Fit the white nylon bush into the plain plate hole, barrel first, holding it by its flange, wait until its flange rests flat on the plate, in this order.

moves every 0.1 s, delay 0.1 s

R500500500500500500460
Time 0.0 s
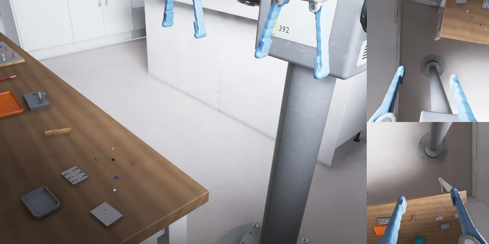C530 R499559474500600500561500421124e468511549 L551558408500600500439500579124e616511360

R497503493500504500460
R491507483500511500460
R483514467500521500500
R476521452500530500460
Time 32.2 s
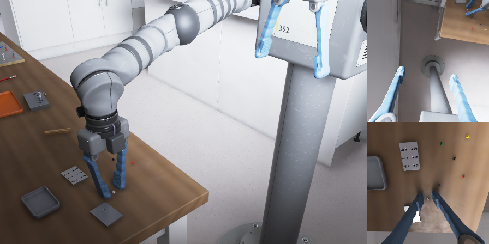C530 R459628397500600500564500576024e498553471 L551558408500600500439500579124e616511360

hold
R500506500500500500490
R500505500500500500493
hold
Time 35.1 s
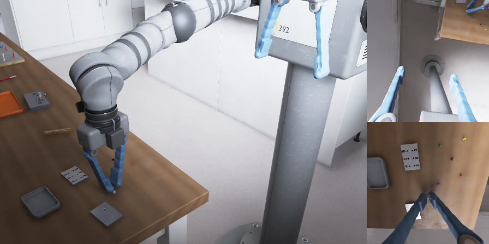C530 R459625397500600500565500576006e496552472 L551558408500600500438500579124e616511360

hold
hold
hold
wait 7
R500503500500511500500
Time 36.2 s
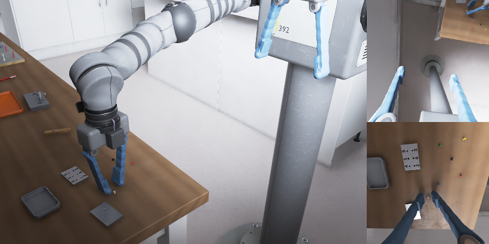C530 R459625397500600500565500576020e496552472 L551558408500600500438500579124e616511360

R501506500500521500500
R501508499500527500500
R501507499500525500500
R500507500500516500500
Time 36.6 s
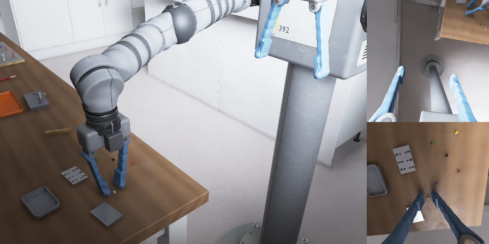C530 R459627397500600500577500563020e496553472 L551558408500600500438500579124e616511360

R500507500500508500500
R500506500
R500506500
hold
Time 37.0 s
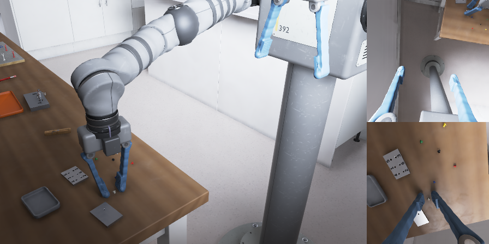C530 R459628397500600500586500551020e497554471 L551558408500600500438500579124e616511360

hold
R500506500500500500490
R500506500500500500490
R500506500500500500490
hold
R500506500500500500494
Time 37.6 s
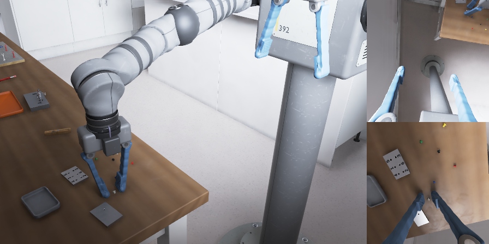C530 R459628397500600500586500551014e498554471 L551558408500600500438500579124e616511360

R500505500
hold
hold
hold
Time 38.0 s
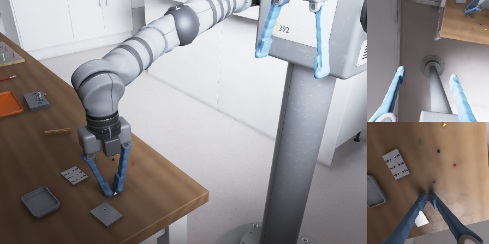C530 R459628397500600500586500551007e497554471 L551558408500600500438500579124e616511360

hold
hold
hold
hold
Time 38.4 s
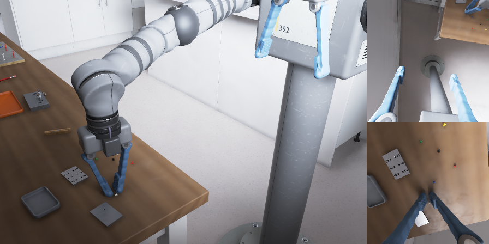C530 R459628397500600500586500551007e497554471 L551558408500600500438500579124e616511360

hold
hold
hold
hold
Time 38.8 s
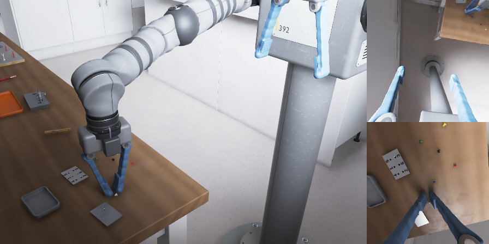C530 R459628397500600500586500551007e497554471 L551558408500600500438500579124e616511360

hold
hold
hold
hold
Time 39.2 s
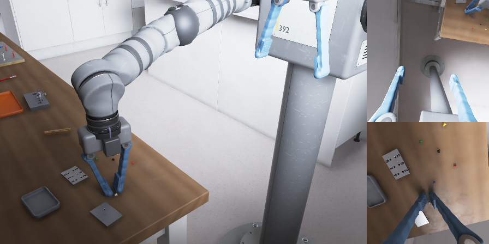C530 R459628397500600500586500551007e497554471 L551558408500600500438500579124e616511360

hold
hold
hold
hold
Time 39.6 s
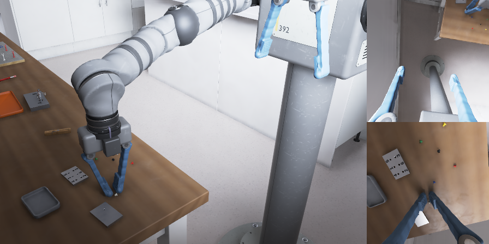C530 R459628397500600500586500551007e497554471 L551558408500600500438500579124e616511360

hold
hold
hold
hold
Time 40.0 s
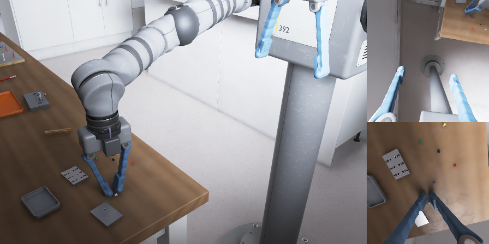C530 R459628397500600500586500551007e497554471 L551558408500600500438500579124e616511360

hold
hold
hold
hold
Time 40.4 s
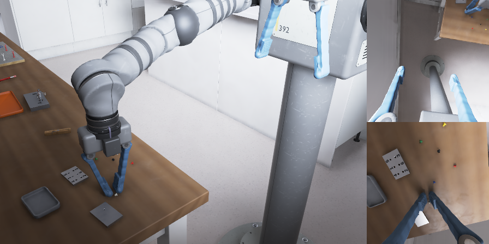C530 R459628397500600500586500551007e497554471 L551558408500600500438500579124e616511360

hold
hold
hold
hold
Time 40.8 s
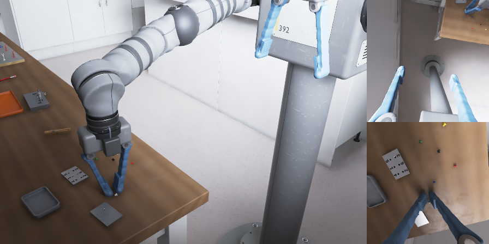C530 R459628397500600500586500551007e497554471 L551558408500600500438500579124e616511360

hold
hold
hold
hold
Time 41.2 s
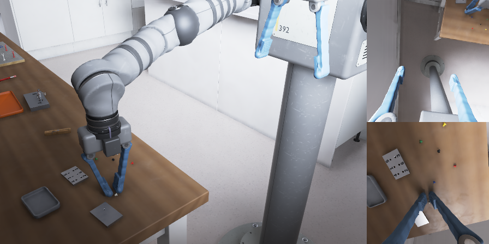C530 R459628397500600500586500551007e497554471 L551558408500600500438500579124e616511360

hold
hold
hold
hold
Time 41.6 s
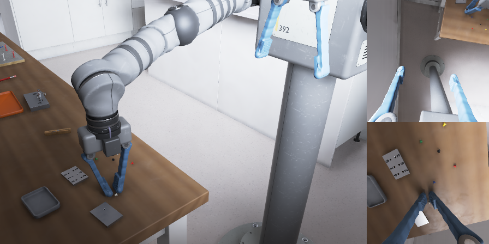C530 R459628397500600500586500551007e497554471 L551558408500600500438500579124e616511360

hold
hold
hold
hold
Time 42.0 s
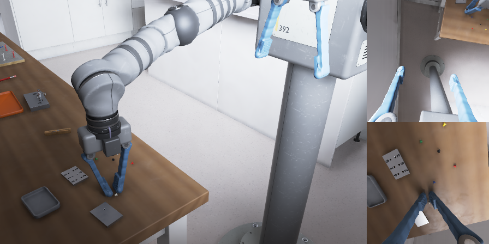C530 R459628397500600500586500551007e497554471 L551558408500600500438500579124e616511360

hold
hold
hold
R500503500
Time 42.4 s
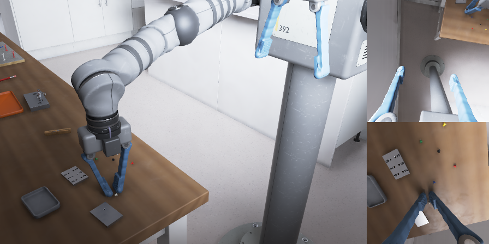C530 R459628397500600500586500551007e497554471 L551558408500600500438500579124e616511360

R500501500
R500498500
R500495500
R500491500
